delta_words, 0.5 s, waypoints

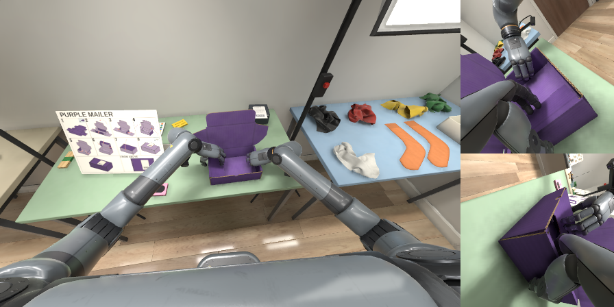R 126 639 447, -1 85 52, -99 5 -10, 3, tips 16 36 123, 24 54 123, 6 56 123, -13 56 120. L -82 601 414, -2 99 11, -98 0 -19, 58, tips 17 -10 124, 27 -84 125, 6 -85 125, -16 -84 121. Base. Head -4 52. Camera 661, 0 79 62, 100 0 0

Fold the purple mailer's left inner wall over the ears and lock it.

R down 12 tipnear 1 close 3t507534484i499482492m500493497r500498499 L left 8 down 25 away 1 tipaway 0 close 18t501488500i499509500m500505500r501510500 B500500500
